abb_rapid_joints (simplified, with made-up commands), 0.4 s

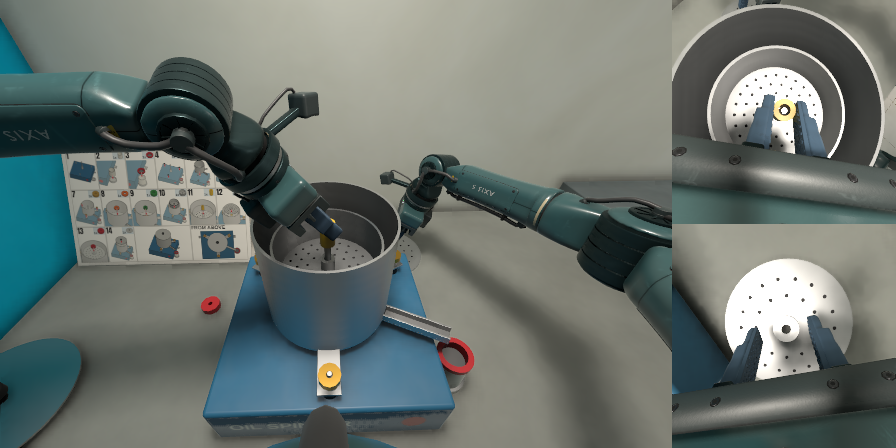R joints 80 27 -86 57 -83 69 -43, 624 -158 49, 12 32 -94, 94 -35 0, 50. L joints 113 37 -94 120 -85 56 27, 410 1 262, 29 -51 -81, -87 -50 0, 21. Torso joints 274. Base. Head -2 38. Camera 115 -3 494, 79 -3 -62, -3 -100 0
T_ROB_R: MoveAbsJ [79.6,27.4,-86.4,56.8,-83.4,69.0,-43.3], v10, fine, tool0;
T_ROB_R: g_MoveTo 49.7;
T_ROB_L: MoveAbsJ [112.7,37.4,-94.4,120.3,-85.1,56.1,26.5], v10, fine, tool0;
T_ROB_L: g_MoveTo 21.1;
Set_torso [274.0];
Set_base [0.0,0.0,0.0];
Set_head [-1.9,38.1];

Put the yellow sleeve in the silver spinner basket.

T_ROB_L: MoveAbsJ [110.7,37.5,-97.8,122.0,-90.1,52.9,28.6], v80, fine, tool0;
T_ROB_L: g_MoveTo 14.2;
